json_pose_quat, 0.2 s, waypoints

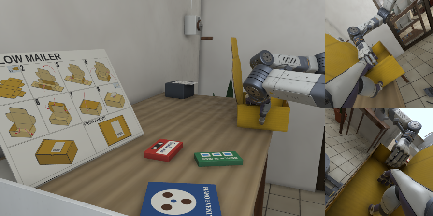R 576 -33 797, 1 1 -100, -7 100 1, 70, tips 15 3 124, 21 88 125, 4 89 125, -12 90 121, -27 89 109. L 557 122 810, 2 -29 -96, -9 95 -29, 7, tips 16 -45 121, 20 -67 125, 4 -68 124, -13 -68 122, -27 -78 109. Base. Camera 483 1092 1079, 40 -89 -24, -91 -41 0
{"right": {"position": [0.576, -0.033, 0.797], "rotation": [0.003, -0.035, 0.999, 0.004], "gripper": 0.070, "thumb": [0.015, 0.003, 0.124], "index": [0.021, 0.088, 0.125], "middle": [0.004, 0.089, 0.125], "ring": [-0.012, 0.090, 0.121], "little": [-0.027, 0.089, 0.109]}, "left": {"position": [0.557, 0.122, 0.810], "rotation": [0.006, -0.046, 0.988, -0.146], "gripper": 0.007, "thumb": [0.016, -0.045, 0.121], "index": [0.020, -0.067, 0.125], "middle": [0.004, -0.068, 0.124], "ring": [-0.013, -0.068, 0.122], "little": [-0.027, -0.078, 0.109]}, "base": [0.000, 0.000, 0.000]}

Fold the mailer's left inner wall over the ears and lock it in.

{"right": {"position": [0.575, -0.034, 0.785], "rotation": [-0.001, -0.036, 0.999, 0.001], "gripper": 0.069, "thumb": [0.015, 0.006, 0.124], "index": [0.021, 0.089, 0.125], "little": [-0.028, 0.091, 0.108]}, "left": {"position": [0.559, 0.124, 0.811], "rotation": [0.005, -0.048, 0.987, -0.151], "gripper": 0.000, "thumb": [0.018, -0.069, 0.108], "index": [0.020, -0.052, 0.120], "middle": [0.005, -0.064, 0.123], "ring": [-0.013, -0.066, 0.121], "little": [-0.027, -0.076, 0.109]}}
